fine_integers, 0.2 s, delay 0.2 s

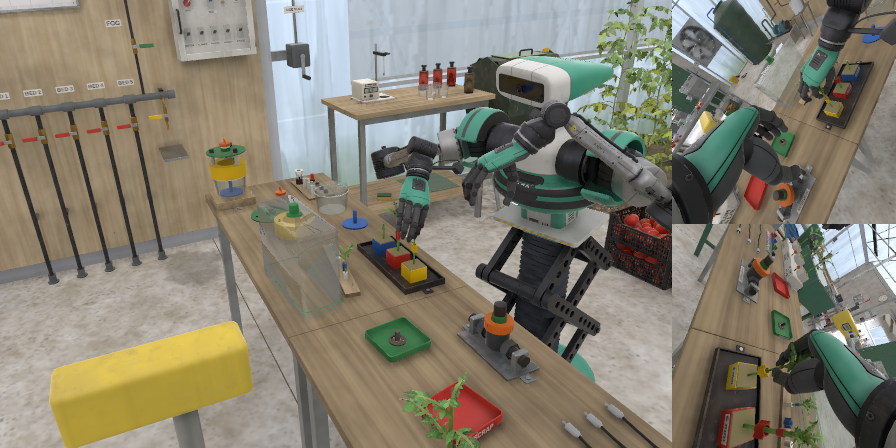R 522 -64 138, 26 -9 -96, 65 75 11, 19, tips 22 42 123, 21 59 126, 4 93 125, -12 93 121, -27 95 107. L 496 141 279, 7 -1 -100, -64 76 -5, 58, tips 15 -10 124, 21 -83 126, 4 -83 126, -12 -84 122, -28 -85 109. Base. Camera 1436 803 743, -56 -72 -42, -78 63 -5
52232,-6423,13815,10188,26720,110,1922,2204,4183,12291,2128,5883,12566,385,9326,12533,-1240,9334,12146,-2734,9480,10709,49553,14094,27895,-10544,28897,-512,5764,1503,-1046,12450,2123,-8294,12556,397,-8326,12570,-1243,-8379,12200,-2765,-8547,10915,0,0,0

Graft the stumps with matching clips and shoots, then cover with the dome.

52244,-6428,13769,10189,26727,94,3198,2796,3004,12332,2015,6321,12563,392,9327,12525,-1237,9352,12145,-2725,9495,10719,49561,14101,27885,-10543,28899,-512,5751,1472,-1013,12470,2119,-8313,12556,393,-8343,12573,-1246,-8398,12199,-2770,-8610,10908,-3,-3,-2
